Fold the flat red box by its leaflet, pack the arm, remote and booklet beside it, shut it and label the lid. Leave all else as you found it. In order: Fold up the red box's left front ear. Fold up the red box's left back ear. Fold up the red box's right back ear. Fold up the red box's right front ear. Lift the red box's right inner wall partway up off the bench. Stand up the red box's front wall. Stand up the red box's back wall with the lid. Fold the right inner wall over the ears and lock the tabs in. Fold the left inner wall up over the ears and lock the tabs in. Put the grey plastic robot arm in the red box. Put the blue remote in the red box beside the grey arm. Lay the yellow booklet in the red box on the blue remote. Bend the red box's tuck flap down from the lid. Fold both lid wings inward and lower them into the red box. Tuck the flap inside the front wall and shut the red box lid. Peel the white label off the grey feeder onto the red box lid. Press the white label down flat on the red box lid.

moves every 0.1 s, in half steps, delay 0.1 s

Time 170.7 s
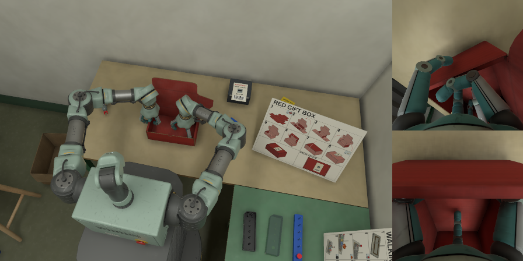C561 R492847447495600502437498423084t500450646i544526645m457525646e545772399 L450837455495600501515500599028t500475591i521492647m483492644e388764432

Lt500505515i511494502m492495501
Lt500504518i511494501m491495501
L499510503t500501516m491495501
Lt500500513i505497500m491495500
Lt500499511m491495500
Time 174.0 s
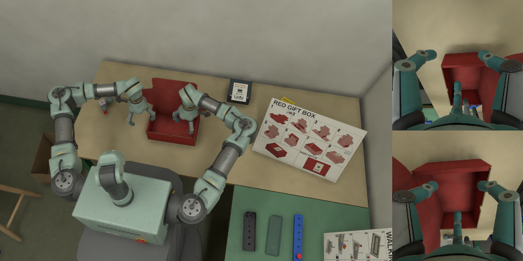C561 R498821443494600502430497429084t500450647i544525647m457525646e554756395 L439816448500600501464499593090t500553647i546474647m454474647e372755429

R597454427498548495500 L451464461500428500500
R593456429498546495500 L456470467498438501500
R580462439498542495500 L471480480498460501500
R562470452496532495500 L486490489
R537482470497520497500
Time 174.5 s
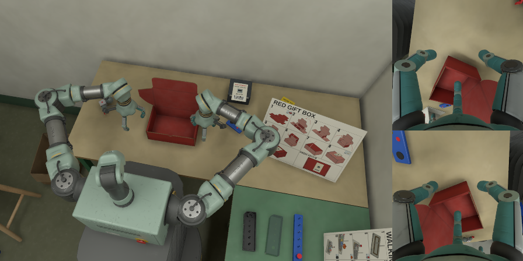C561 R518812428498600501410499457084t500450647i544525647m457525646e571750380 L429810441500600501424500565090t500553647i546474647m454474647e361754425

hold
R504496494 L499498498500500500500
L499498498
hold
L499498498
hold
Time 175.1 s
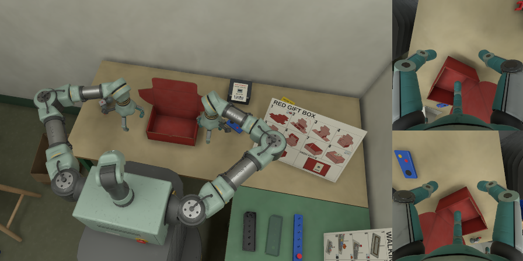C561 R522809424500600500406500465084t500450647i544525647m457525646e574749377 L429809440500600500423500563090t500553647i546474647m454474647e361754425

hold
L498498496
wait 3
R503482468500488500500 L477502522500510500500
R505466438500476500500 L453506546500522500500
R509450410502464499500 L429510570500532500500
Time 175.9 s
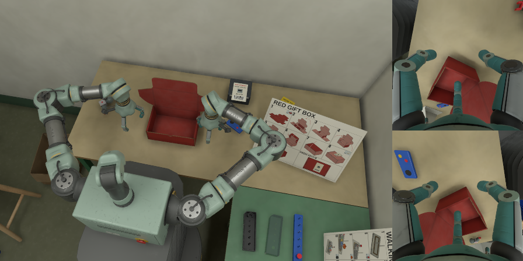C561 R522809424500600500407500463084t500450647i544525647m457525646e575749376 L428810441500600500423500564090t500553647i546474647m454474647e360754424

R507446400500460500500 L418510579500538500500
R507452409500464500500 L411512585500540500500
R506462427500470500500 L410512587502540499500
R503476454 L409514590502540499500
L408514588502540499500
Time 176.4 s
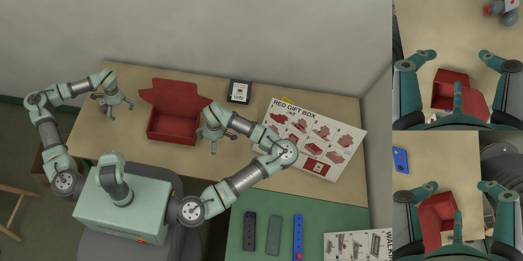C561 R524799406500600501419500441084t500450647i544525647m457525646e582743365 L412812457500600500443500582090t500553647i546474647m454474647e352753420

R500496491497498499500 L410514587500542500500
R499498498 L410514587503542501500
R499498498 L414512586503542501500
L417512582503540501500
L428508568501534502500
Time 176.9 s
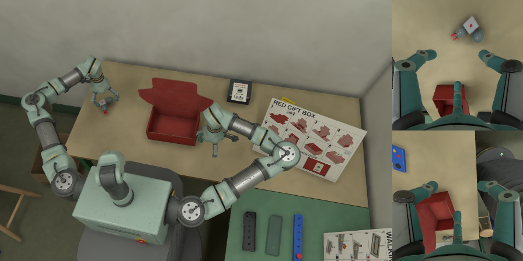C561 R524798403500600500421500438084t500450647i544525647m457525646e582742363 L393816477500600500469500595090t500553647i546474647m454474647e351752419

L443506553501526502500
L466502531503516501500
hold
L496498502
hold
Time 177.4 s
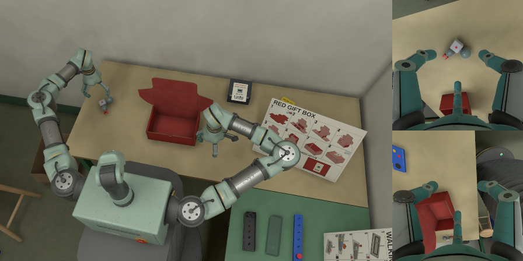C561 R524798403500600500421500438084t500450647i544525647m457525646e582742363 L382818488500600500487500599090t500553647i546474647m454474647e355753422

hold
hold
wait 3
L498520496t500498500i497502500m503501500
L497546497t500494499i492504499m508504499
L494572496t500498500i497501500m503501500
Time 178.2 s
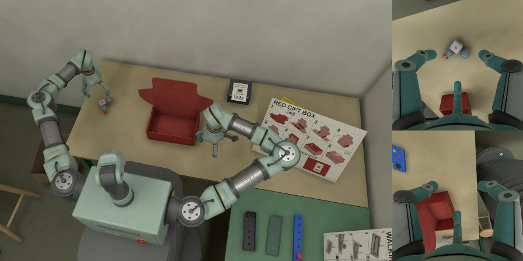C561 R524798403500600500421500438084t500450647i544525647m457525646e582742363 L382818488500600501487499599089t500553647i546474647m454474647e355753422

L492584497t500501500i502499500m499499500
L492586497500500500500m496498500
L492582497
L497572497
L498562496
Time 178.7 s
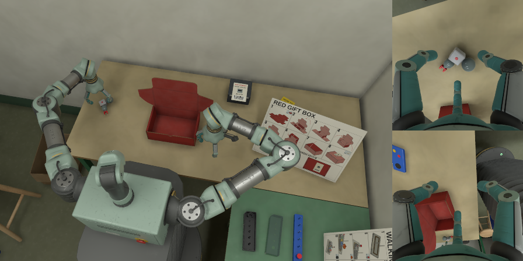C561 R524798403500600500421500438084t500450647i544525647m457525646e582742363 L380835488500600500487500599087t500551647i545474647m456474646e356763422

L501548497
L501536497
L501520497
hold
hold
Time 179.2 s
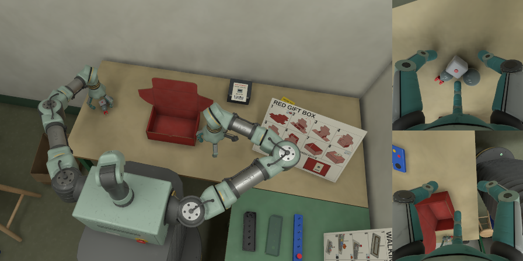C561 R524798403500600500421500438084t500450647i544525647m457525646e582742363 L380846488500600500487500599088t500551647i545474647m455474646e358769422

hold
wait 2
Lt500495500i496502500m505503500
hold
Lt500495500i496502500
Lt500495500i496502500m504502500
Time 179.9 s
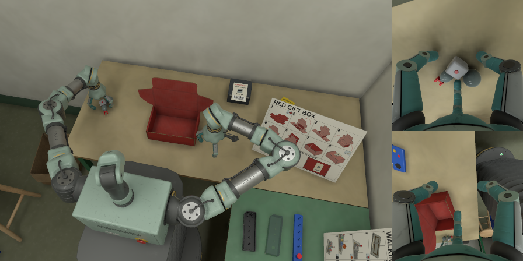C561 R524798403500600500421500438084t500450647i544525647m457525646e582742363 L380847488500600500487500599080t500547647i542476647m459476646e358769422

Lt500495500i496502500m504502500
Lt500495500i496502500m504502500
Lt500495500i496503500m504502500
Lt500495500i496503500m504502500
Lt500495500i496503500m504502500
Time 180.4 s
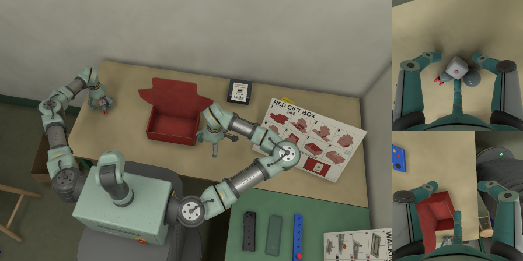C561 R524798403500600500421500438084t500450647i544525647m457525646e582742363 L380847488500600500487500599067t500540647i537479647m464479646e358769422

Lt500495500i496502500m504503500
Lt500494500i495502500m504503500
Lt500494500i495502500m504503500
Lt500494500i496502500m504502500
Lt500494500i496503500m504502500
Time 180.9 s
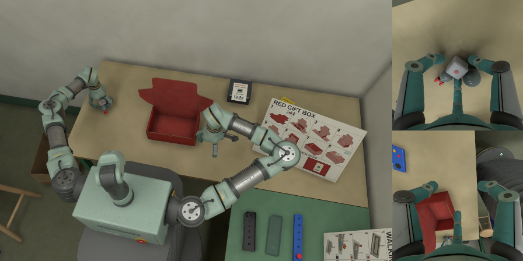C561 R524798403500600500421500438084t500450647i544525647m457525646e582742363 L380847488500600500487500599052t500531647i531482647m469483646e358769422

Lt500494500i496503500m504502500
Lt500495500i496503500m504502500
Lt500495500i496502500m504502500
Lt500499500i496502500m500500501
Li496502500m499500500
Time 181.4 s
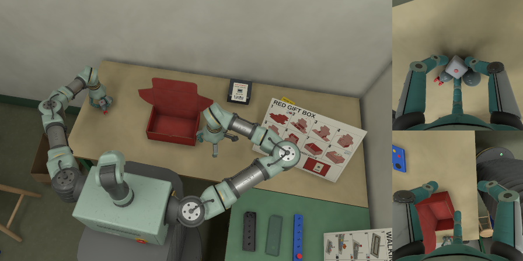C561 R524798403500600500421500438084t500450647i544525647m457525646e582742363 L380847488500600500487500599040t500524647i525486647m474484647e358769422

Li496502500
Li496502500
Li496503500
Lt500498499i499501499m502501499
Lt500493497i494504497m508505497
Lt500489496i489506495m513508495
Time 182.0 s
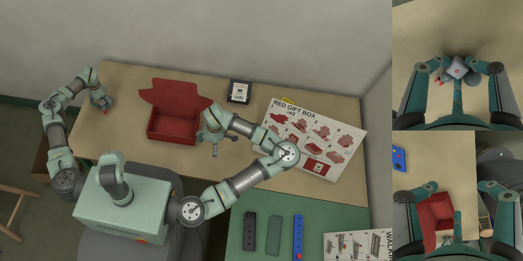C561 R524798403500600500421500438084t500450647i544525647m457525646e582742363 L380847488500600500487500599037t500525647i520489647m472484647e358769422

Lt500488495i486507493m515509494
Li487507494
Lt500488495m514509494
L501490497i488508494m515510494
L501476497
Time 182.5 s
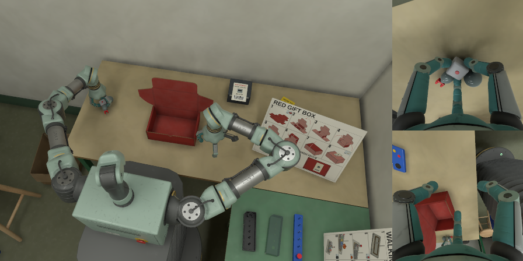C561 R524798403500600500421500438084t500450647i544525647m457525646e582742363 L380847488500600500487500599033t500522646i518489645m475485646e358769422

L499462498t500488495
L498452496t500487495i487508494m515510494
L498440496i487509493m516511493
L500424496
L501410497t500486494i486509493
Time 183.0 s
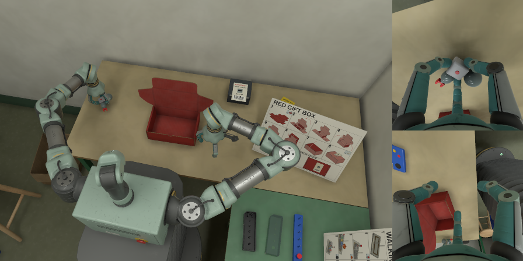C561 R524798403500600500421500438084t500450647i544525647m457525646e582742363 L380840488500600500487500599032t500522646i518489645m475485646e356765422

L501402497m517512493
L501406497
L500420496
L500444496t500485493i485510492m518512491
L500468496t500484493m518513491
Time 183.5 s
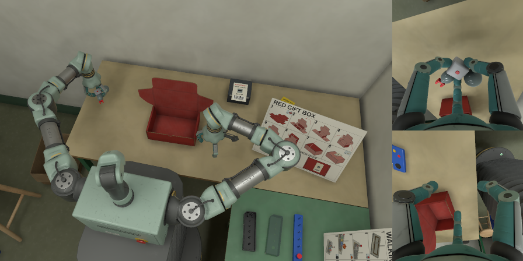C561 R524798403500600500421500438084t500450647i544525647m457525646e582742363 L380821488500600500487500599032t500523646i518490645m475485646e354755421

L501486497
Li484510492
hold
hold
L527494477500498500500
L554492455500496500500
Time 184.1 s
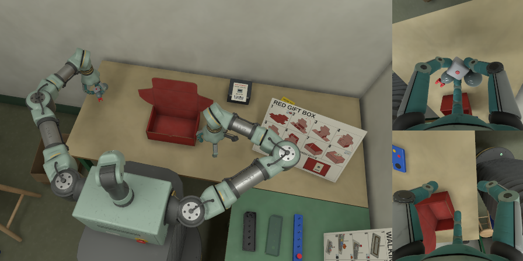C561 R524798403500600500421500438084t500450647i544525647m457525646e582742363 L380818487500600500487500599032t500523646i517490645m475485646e354753421

L582490434500494500500
L593490425500492500500
L600490419500490500500
L601490419500490500500
L602490420499490498500
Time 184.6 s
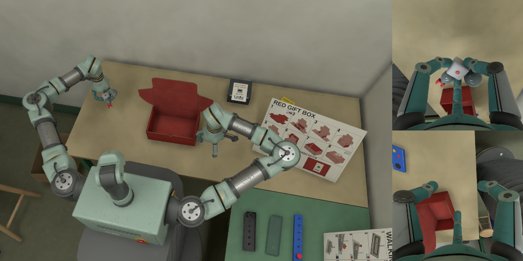C561 R524798403500600500421500438084t500450647i544525647m457525646e582742363 L395817476499600500482499598032t500523646i517490645m475485646e352752420

L602490420499492498500
L601490419499492498500i485510492m518514491
L604490420497492499500
L606494430498490501500
L612496442500490500500
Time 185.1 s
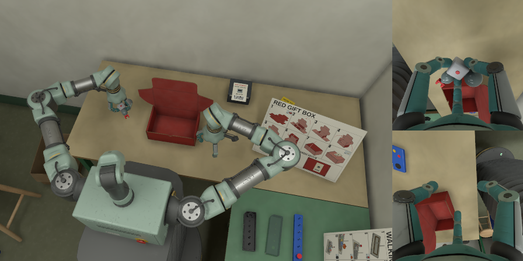C561 R524798403500600500421500438084t500450647i544525647m457525646e582742363 L419815457500600500475500597032t500523646i517490645m475486646e359753424

L619500461500490500500
L623502477499490498500
L627504490499492498500
L626508497499492498500
L618520503500492500500
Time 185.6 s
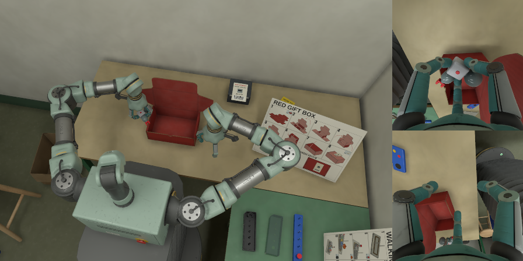C561 R525798403500600500421500438084t500450647i544525647m457525646e582742363 L442815451500600500469500595032t500523646i517490645m475486646e375754430

L603536508500492500500i486511492
L570560510
L538580511
L512588508
L502586505
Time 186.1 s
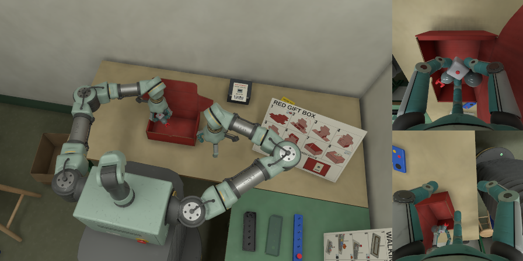C561 R525798403500600500421500438084t500450647i544525647m457525646e582742363 L462825453499600499465500594032t500523646i517490645m475486646e395761432

L498578501
L497570499
L497556497
L498542496
L498524496
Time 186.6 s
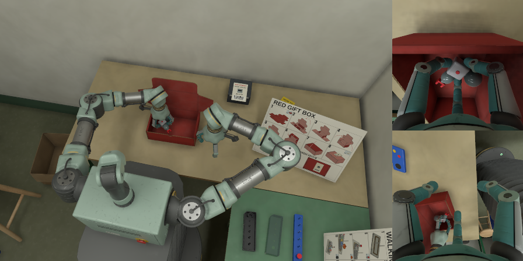C561 R525798403500600500421500438084t500450647i544525647m457525646e582742363 L463842454499600499465500594032t500523646i517490645m475486646e397771431

hold
L497500499502500499500m518515490
hold
hold
hold
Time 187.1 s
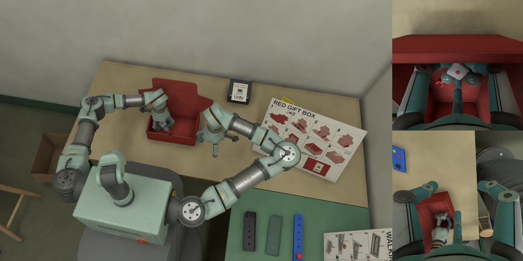C561 R525798403500600500421500438084t500450647i544525647m457525646e582742363 L463845454500600500465500594032t500523646i517490645m475486646e397774431

hold
hold
L497496499i487511493
L496496500
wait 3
Lt500487495i490508495m514511494
Lt500496498i497503498m505504498
Lt500501500i501500500m499500500
Lt500502500i502499500m498499500
Lt500503500i503498500m497499500
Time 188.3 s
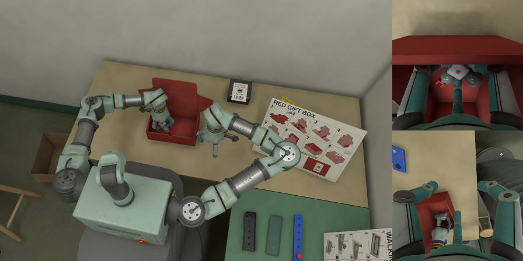C561 R525798403500600500421500438084t500450647i544525647m457525646e582742363 L463845454500600500465500594035t500525647i519490646m474485646e397774431

Lt500503500i503498500m497498500
Lt500512500i513492501m489493500
Lt500513500i513492501
Lm495496500
Li506496500m501500500
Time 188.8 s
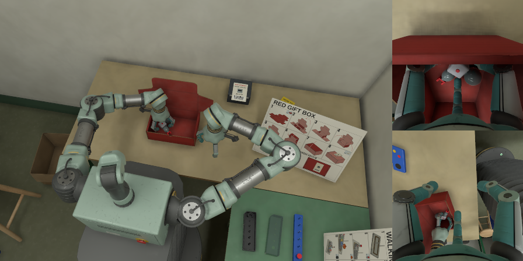C561 R525798403500600500421500438084t500450647i544525647m457525646e582742363 L463845454500600500465500594061t500538647i531483647m464479646e397774431

L498494496m502501500
L498472496
L498444496
L497418497
L496404495
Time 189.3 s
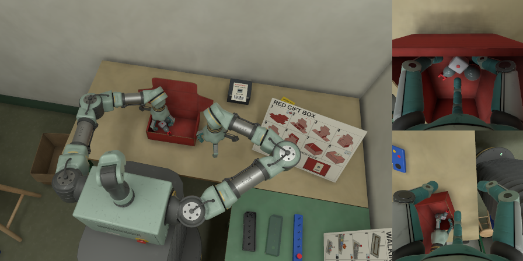C561 R525798403500600500421500438084t500450647i544525647m457525646e582742363 L463840454500600500465500594065t500540647i535480647m465480646e396771431

L497394493
L498388490
L497396488
L497414488
L497446493
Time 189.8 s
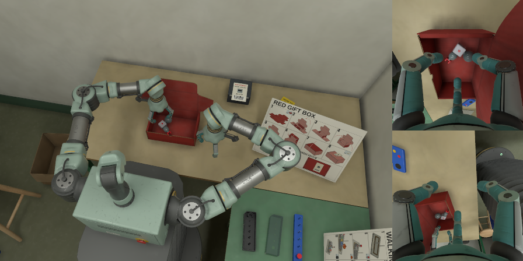C561 R525798403500600500421500438084t500450647i544525647m457525646e582742363 L462818452500600501465499594065t500540647i535480647m465480646e395757432

hold
hold
hold
R513508523500498500500t500497500i503502500m497502500 L468488484500496500500
R528518547500494500500 L439478466500494500500
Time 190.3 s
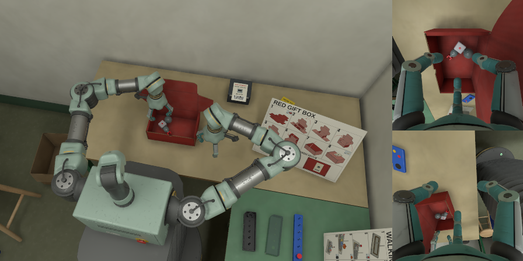C561 R525798403500600500421500438084t500450647i544525647m457525646e582742363 L462814452500600500465500594065t500540647i535480647m465480646e394753432

R543528570500492500500 L406468453500492500500e400496488
R550532581502492499500 L394466445500492500500
R553536588502492499500 L386464442500492500500
R557538591502492499500 L388462441500492500500
R557538591502490499500 L387462440498492501500
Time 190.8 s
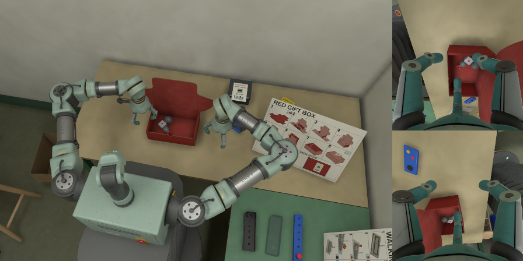C561 R534805419500600500425499434090t500447647i546527647m454527646e582745365 L443808442500600501459499591065t500540647i535480647m465480646e376752430

R557538591502490499500 L387464440498492501500
R557538591502490499500 L388464441498492501500
R557538591502492499500 L391464444498492501500
R556538589502492499500 L408468452498492501500
R553536583502492499500 L427476461
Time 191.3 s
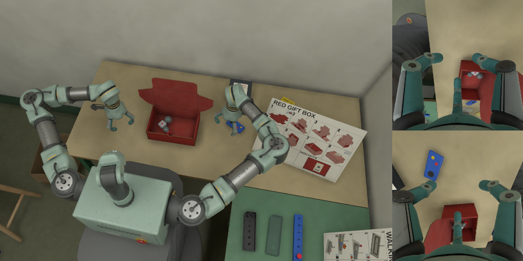C561 R548815440499600500430499428090t500447647i546527647m454527646e575750375 L417800429500600501453500588065t500540647i535480647m465480646e348748417

R545530570 L456484476
R536522554502494499500 L479492488
R521512532
hold
hold
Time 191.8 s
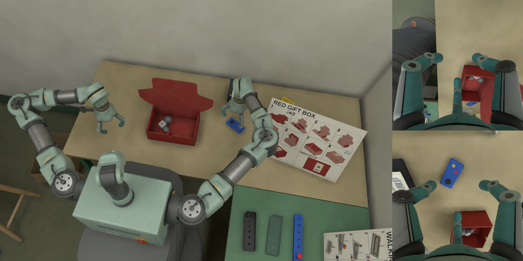C561 R555820451499600500433499426090t500447647i546527647m454527646e570753382 L412798426500600500453500588065t500540647i535480647m465480646e343747414

hold
hold
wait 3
R497496497 L501498497
hold
hold
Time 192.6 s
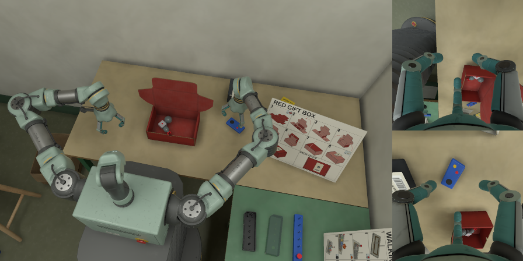C561 R555820452500600500433500426090t500447647i546527647m454527646e570753382 L412798426500600500452500588065t500540647i535480647m465480646e343747414

hold
R500520500t500498500i502501500m498501500
R501546502
R503574503t500498500 L502498499
R503586503
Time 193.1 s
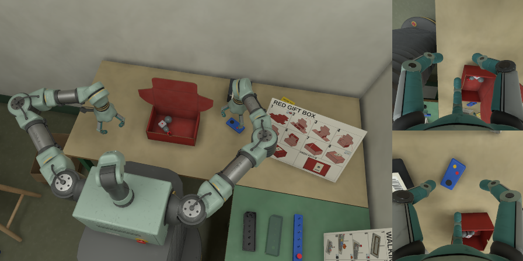C561 R555824452500600500433500426093t500445647i548528647m453527646e569754383 L412798426500600500453500588065t500540647i535480647m465480646e343747414

R503586501
R502582499
R499572498
R499562498
R499548498
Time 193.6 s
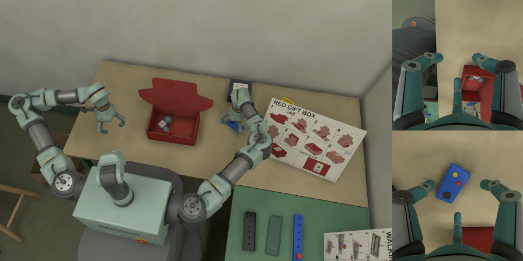C561 R556842453500600500433500426094t500445647i548528647m453528646e567765384 L412798426500600500453500588065t500540647i535480647m465480646e344747414

R501536497
R499520498
hold
hold
hold
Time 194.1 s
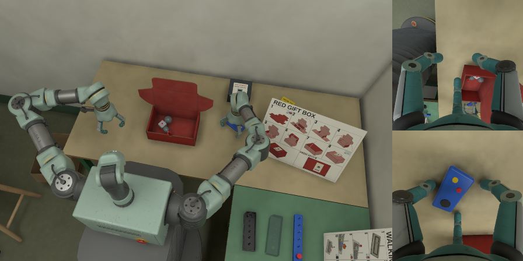C561 R556848453500600500433500426095t500445647i549528647m453528646e566770385 L412798426500600500453500588065t500540647i535480647m465480646e344747414

Rt500504500i497498500m504498500
Rt500505500i496498500m504497500
Rm504497500
Rt500504500i496498500m504497500
Rt500504500i496498500m504498500
Rt500504500i496498500m504498500
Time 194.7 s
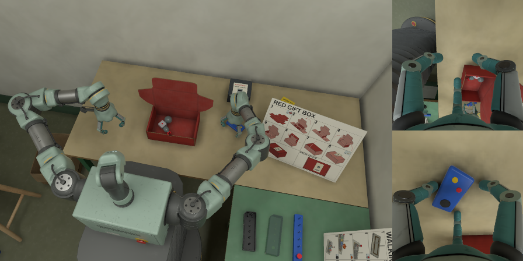C561 R556848453500600500433500426085t500451647i546526647m457524646e566770385 L412798426500600500453500588065t500540647i535480647m465480646e344747414

Rt500505500i496498500m504498500
Rt500505500i496498500m504498500
Rt500505500i496497500m504498500
Rt500505500i496497500m504498500
Rt500505500i496498500m504498500
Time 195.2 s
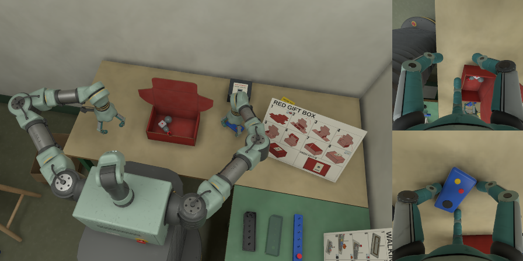C561 R555848453500600500433500426073t500458647i542524646m463521647e566770385 L412798426500600500453500588065t500540647i535480647m465480646e344747414

Rt500505500i496498500m504497500
Rt500499500i496498500m499500500
Rt500499500i496498500m499500500
Ri496497500
Ri496497500
Ri496497500
Ri496497500
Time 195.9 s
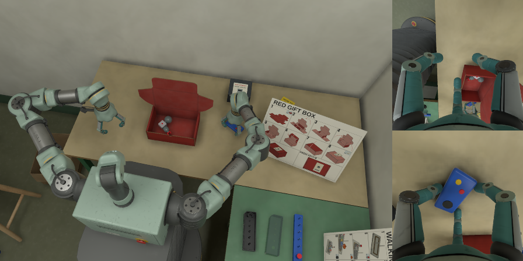C561 R556848453500600500433500426068t500459647i537522647m464521647e566770385 L412798426500600500453500588065t500540647i535480647m465480646e344747414

Ri496497500
Ri496497500
Ri496497500
Ri496497500
Ri495497500
hold
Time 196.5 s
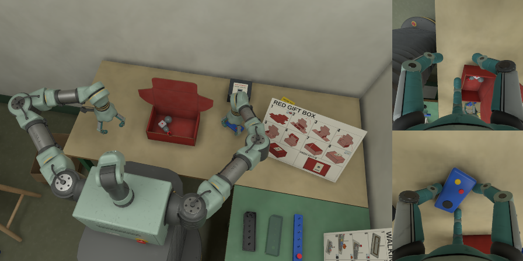C561 R556848453500600500433500426066t500458647i534520647m464521647e566770385 L412798426500600500453500588065t500540647i535480647m465480646e344747414

Rt500505499i495497499m505497499
Rt500510498i490494497m511494498
Rt500514496i486491495m515491496
Rt500513497i488491496m511492497
R500496496t500515496i492490497m507491497
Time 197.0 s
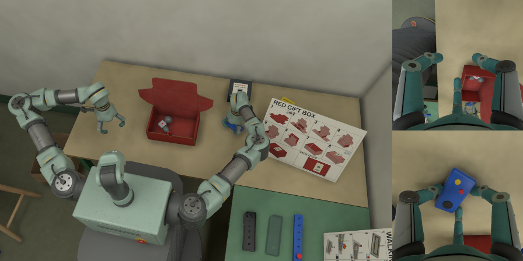C561 R555848453500600500433500426054t500460646i526519645m473519645e566770385 L412798426500600500453500588065t500540647i535480647m465480646e344747414

R500484496t500514497i496490498m503491498
R500470496i498489499m502490499
R499456498
R499446498i499489499m501490499
R499432498
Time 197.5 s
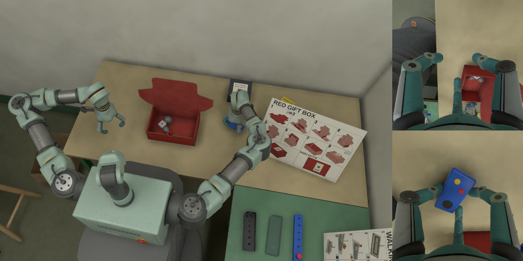C561 R555843453500600500433500426052t500460647i525517645m474518645e567766384 L412798426500600500453500588065t500540647i535480647m465480646e344747414

R501416497
R500406496i499489498m500490499
R500402496
R498414496i501489498m499489498
R499430498
